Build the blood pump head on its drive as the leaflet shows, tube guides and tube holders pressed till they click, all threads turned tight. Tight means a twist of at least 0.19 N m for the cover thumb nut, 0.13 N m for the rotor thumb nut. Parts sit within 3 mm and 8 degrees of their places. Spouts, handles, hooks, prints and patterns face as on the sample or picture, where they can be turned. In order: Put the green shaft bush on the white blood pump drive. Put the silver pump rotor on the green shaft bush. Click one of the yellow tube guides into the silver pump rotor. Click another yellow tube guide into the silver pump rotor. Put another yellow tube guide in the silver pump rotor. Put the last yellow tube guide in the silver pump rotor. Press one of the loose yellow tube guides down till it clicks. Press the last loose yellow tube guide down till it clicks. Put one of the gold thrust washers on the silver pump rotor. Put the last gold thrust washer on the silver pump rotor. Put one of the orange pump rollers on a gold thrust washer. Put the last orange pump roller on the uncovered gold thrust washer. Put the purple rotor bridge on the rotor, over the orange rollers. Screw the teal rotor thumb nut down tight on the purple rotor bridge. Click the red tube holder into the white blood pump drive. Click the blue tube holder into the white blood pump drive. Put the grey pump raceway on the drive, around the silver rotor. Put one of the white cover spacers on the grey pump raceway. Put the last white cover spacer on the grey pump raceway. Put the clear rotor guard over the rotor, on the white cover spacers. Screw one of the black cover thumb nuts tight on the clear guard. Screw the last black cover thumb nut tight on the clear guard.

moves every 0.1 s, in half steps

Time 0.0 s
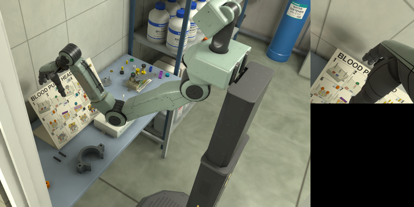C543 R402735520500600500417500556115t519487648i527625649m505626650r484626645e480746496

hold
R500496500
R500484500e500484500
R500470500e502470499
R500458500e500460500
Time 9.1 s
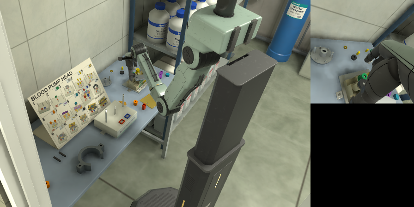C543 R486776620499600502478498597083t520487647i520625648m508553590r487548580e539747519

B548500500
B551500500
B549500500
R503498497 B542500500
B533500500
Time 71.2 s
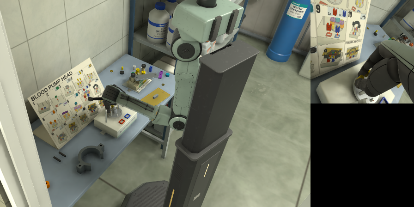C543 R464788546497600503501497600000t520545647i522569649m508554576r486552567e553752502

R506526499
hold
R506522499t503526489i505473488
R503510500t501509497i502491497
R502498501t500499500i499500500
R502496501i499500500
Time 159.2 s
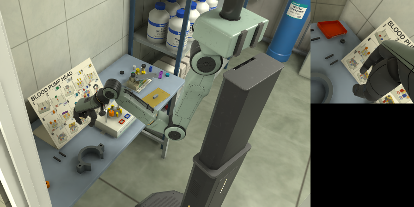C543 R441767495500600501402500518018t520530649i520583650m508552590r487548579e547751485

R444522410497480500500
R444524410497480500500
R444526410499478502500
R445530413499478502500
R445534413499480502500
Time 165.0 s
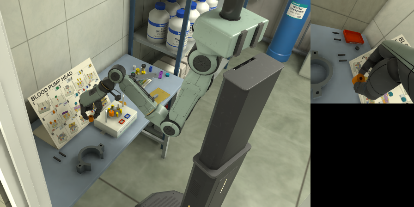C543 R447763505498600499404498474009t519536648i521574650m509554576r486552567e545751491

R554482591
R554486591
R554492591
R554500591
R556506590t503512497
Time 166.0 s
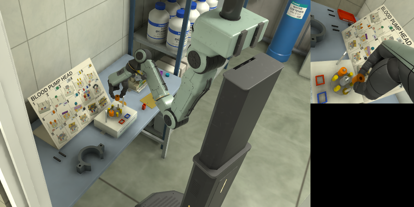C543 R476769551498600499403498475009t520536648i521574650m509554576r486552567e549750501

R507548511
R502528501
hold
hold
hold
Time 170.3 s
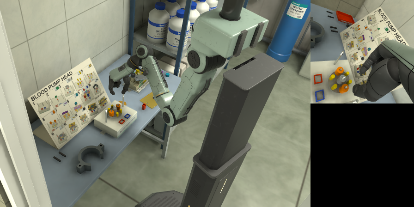C543 R476762553497600499403497474018t519530649i520583650m508552589r486548580e547749504

hold
Rt500496501i499506502
Rt500483503i499520503
Rt500470502i499531501
Rt500465498i500530497
Rt500474496i500522496
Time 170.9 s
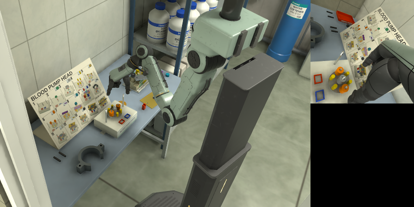C543 R476762553497600499403497474064t519501651i519614651m508552590r486548580e547749504

hold
hold
hold
hold
B507500500
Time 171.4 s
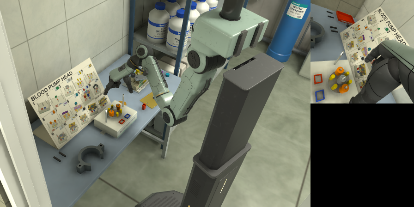C543 R476762553497600499403497474083t519487647i519625648m508552590r486548580e547749504

B520500500
B534500500
B542500500
B543500501
B538500501
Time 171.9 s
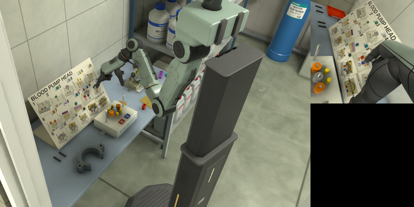C543 R462763568498600499403497474083t519487647i519625648m508552590r486548580e535749518

B527500500
B513500500
hold
hold
hold
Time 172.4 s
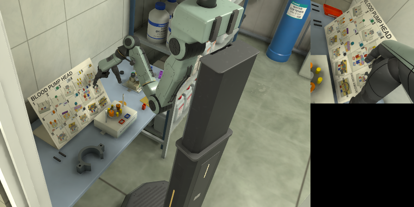C543 R460762571497600499404497474083t519487647i519625648m508552590r486548580e530749524

hold
hold
hold
hold
hold
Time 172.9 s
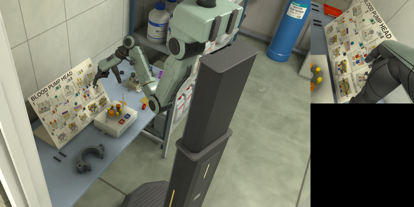C543 R459762571497600499404497474083t519487647i519625648m508552590r486548580e530749523

hold
hold
hold
hold
R516496516t500506501i500492502
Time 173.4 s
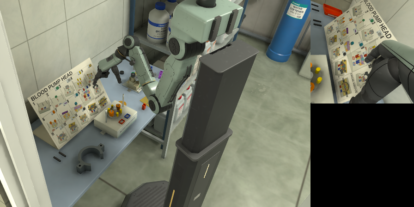C543 R460762572497600499404497474082t519487648i519625648m508552590r486548580e530749523

R535492536500502500500t500509501i500488502
R552490556500508500500t500511501i500487501
R564488571500512500500t500511500i500489500
R571488577500514500500t500511500i500490500
R573492578501514498500t500511500i500490497
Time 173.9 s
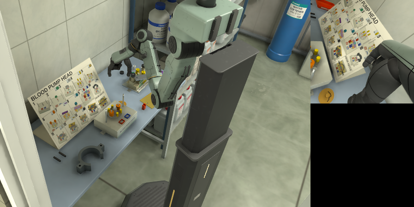C543 R476759590496600499401496483055t519505649i519605650m508552590r486548580e533748531

R573494578501516498500t500509497i500490491
R573496578500516497500t500510491i501490486
R573498581500516497500t501511484i502491484
R573502581501516498500t502509483i502491489
R573506578501516498500t502508489i502491495
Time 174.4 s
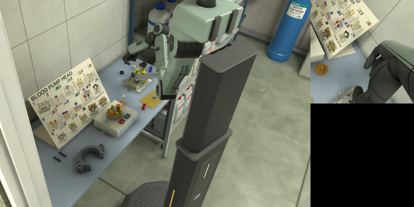C543 R497759612497600499400497499029t521522631i522587630m508552590r486548580e538744542

R571508577501516498500i500497499
R570512579501516498500i500496500
R572518580503516497500
R571526577503516497500t500501500i500498500
R570532576501516498500t500504500
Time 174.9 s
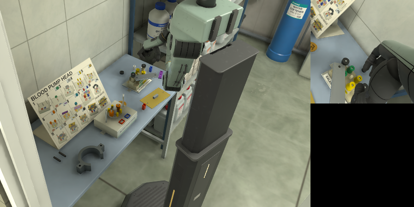C543 R517764634497600499401497514022t522526629i523582630m508552590r486548580e546739554

R567538573503516500500t500501500i500499500
R564546571504516498500t501503499i501496499m500500498r500500498
R559558564503516497500t500502500i500500501m500501500r501500500
R553568559501516498500t500502500i500499500
R545578550503516500500i500502500m500500501r500500501
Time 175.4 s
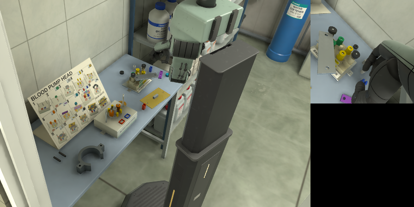C543 R534780652497600499404497529018t522530629i523581630m508553589r487548579e553732563

R535584539504514498500i500501500
R525590529503512497500
R515592520501512498500
R505578509
R500558503504502498500
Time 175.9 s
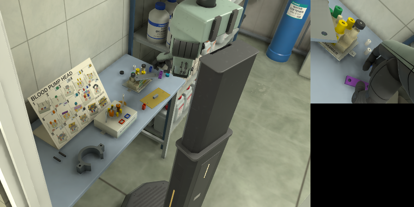C543 R539803658497600500407498538018t522530629i523582630m508552590r487548580e556727569

R500532500
R498510499
hold
hold
R498512499
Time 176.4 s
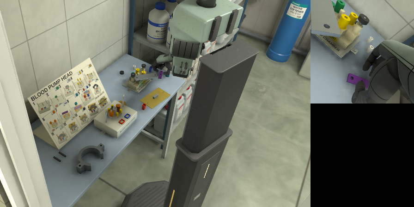C543 R539806658498600501407498538018t522530629i523582630m508552590r487548580e556727569

R498522499
R497526500
R499526502
R500522500
R500516500
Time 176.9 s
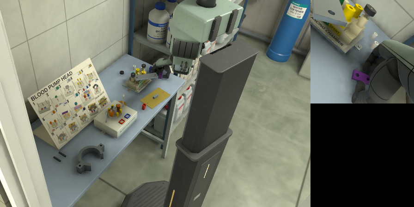C543 R539813658498600501407498537018t522530629i523582630m508552590r487548580e557724572

hold
R500502500
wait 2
Rt500503500i500497500
Rt500505500i500495500
R501504498
Ri500496500
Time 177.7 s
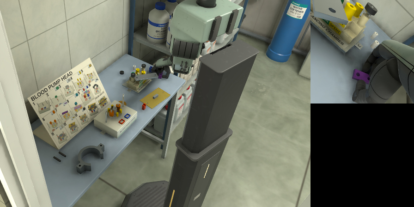C543 R539813658498600501407498538012t522534628i523577630m508552589r487548580e557723573

Ri500496501
Rt500502501i500496501
R498504499t500503500i500496500
Rt500500499i500499499
Rt500502498i500498498m500500497r500500498
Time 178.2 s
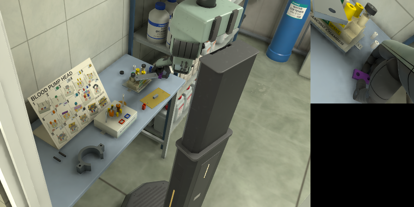C543 R539813658498600501407498538009t522536629i524574630m508552589r487548580e557723573

Rt501504498i501496498m500500496r500500496
hold
Rt500504499i501495499m500500496r500500496
Rt500504499i501494499m500500496r500500497
Rm500500496r500500497
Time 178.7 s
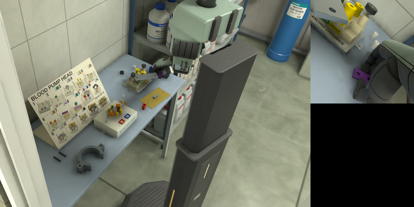C543 R539813658498600501407498538008t523537628i524574630m508552583r487548574e557723573

Rm500500496r500501497
R501498498
R501490498t500505498m500500496r500501497
R500480500
R498470499t500506498i501494497m500501497r500501497
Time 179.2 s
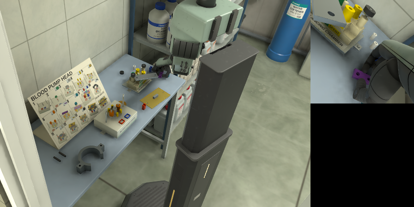C543 R539811658498600501407498538007t523537628i524573631m508552577r486550570e556725571

R495458496
R494442495500502500500
R491434492r500502499
R481430485497504500500
R474430478497504500500
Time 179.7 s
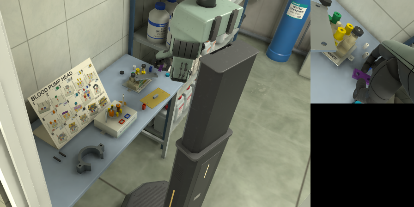C543 R537795656498600501408498540008t523537628i524573631m508553576r486552567e554732563

R464434468500504500500
R452438458500504500500
R441446449497504500500
R433460442497504500500
R438476443499504502500
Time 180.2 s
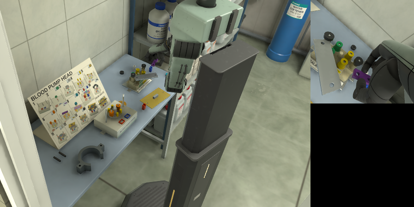C543 R523779643499600501410499543008t523537628i524573631m508553576r486552567e548740550

R450490454
R467498470
R485500487
hold
hold
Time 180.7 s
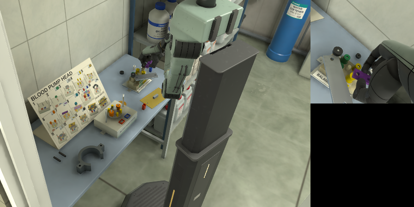C543 R515778636498600501410498544008t523537628i524573631m508553576r486552567e545743544

hold
B494500500
B482500500
B469500501
B459500501
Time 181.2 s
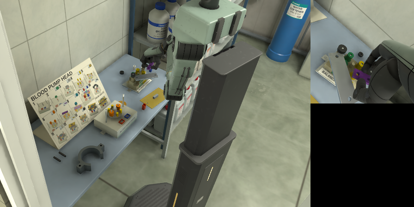C543 R519778632499600500410499544008t523537628i524573631m508553576r486552567e550743539

B452500501
B449500501
B451500501
B456500501
B465500501
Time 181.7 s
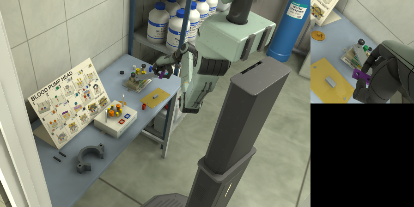C543 R538777610498600501410498544008t523537628i524573631m508553576r486552567e567743519

B476500500
B489500500
R496504505498500499500
hold
R497502503
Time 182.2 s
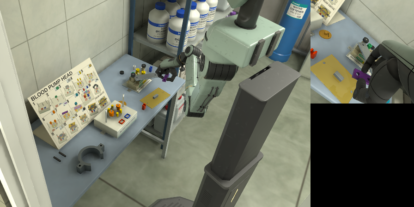C543 R541778606498600501410498544008t523537628i524573631m508553576r486552567e571743514

hold
hold
hold
Rt500505499i501493496m500501500
hold
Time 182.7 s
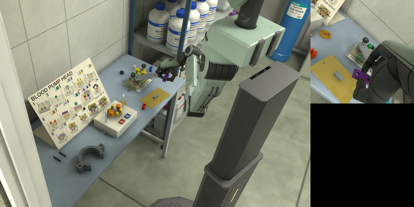C543 R542778606498600501410498544008t523537628i524573631m508554576r486552567e571743514

hold
R484494484
R467488467500502500500
R447484451500504500500
R433482439500506500500
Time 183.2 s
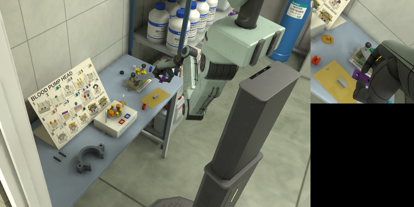C543 R535775600498600501411498545008t523536629i524572630m508554576r486552567e569746509

R426482433500508500500
R424482432500508500500
R424482432499508502500
R424484432499508502500
R424486432499506502500
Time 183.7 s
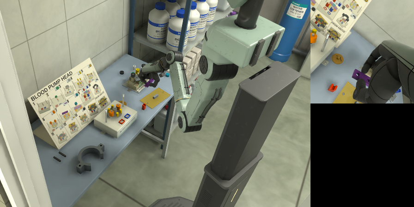C543 R513770581499600501415498552008t523536629i524572630m508554576r486552567e565750494

R424488432500506500500
R423490430500508500500
R423492430499508502500
R424496432499508502500
R424500432499508502500
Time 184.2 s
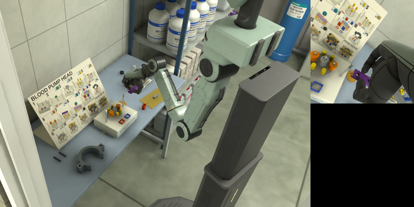C543 R494768563499600501419499558008t523536629i524572630m508554576r486552567e563751484

R423506430499508502500
R426516433499508502500
R436530442499506502500
R450540453499504502500
R469546472
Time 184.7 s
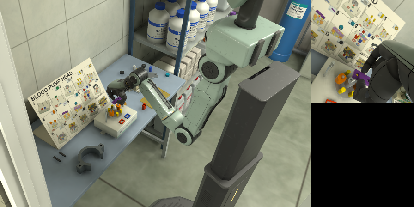C543 R473774544499600500423499564008t523536629i524572630m508554576r486552567e562752479

R488544490
R497526497
R500508500t500506497i501495498
hold
hold
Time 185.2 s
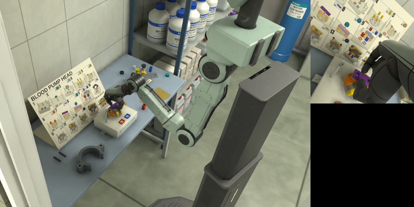C543 R471780543499600500423499564008t523536629i524573630m508554576r486552567e563752478

R497500500500488500500
R494502501497476500500
R496504502497482500500
R499504502
R500506500
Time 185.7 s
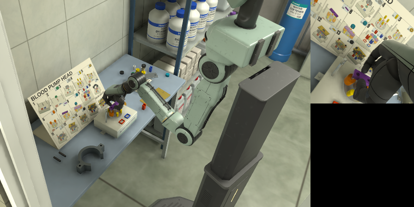C543 R470781543499600499416499555008t522537629i524573630m508554576r486552567e562752479

R501510498
R501510498
R500508500
R500506500
hold
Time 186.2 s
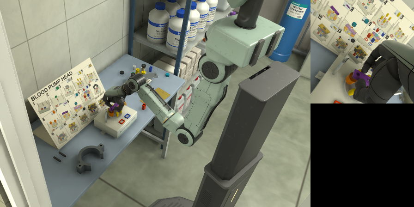C543 R471783542499600499416499555008t522537629i524573630m508554576r486552567e563752479

hold
hold
R500502500
R502506501
R502508501
R500508500
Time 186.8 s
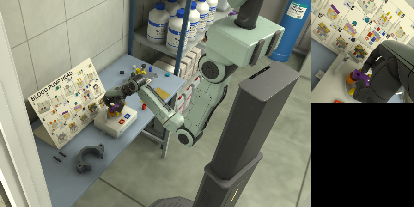C543 R471785543499600499416499555008t522537629i524573630m508554576r486552567e563752478

R500510500
R500512500
hold
hold
R501502498
Rt500502499i500498499
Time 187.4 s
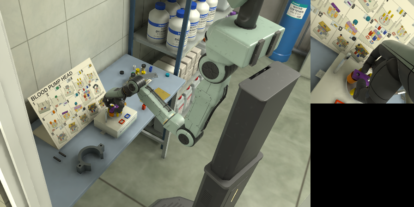C543 R471786543498600499416499555008t522537629i524573630m508554576r486552567e564752478

R500502500t500499500i500500501
Ri500501500
R500500500t500499500
R500498500t500499500i500502500
Rt500497500i500503500
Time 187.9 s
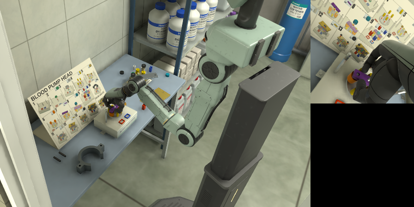C543 R471786542499600499416500555010t522535629i524574630m508554576r486552567e564752478

R500494500t500495500i499506500m500499502r500499502
R500480500t500497500i499506500m500499506r500498506
R500466500m500500507
R500460500m500500507r500499506
R499462502m500500507r500499506
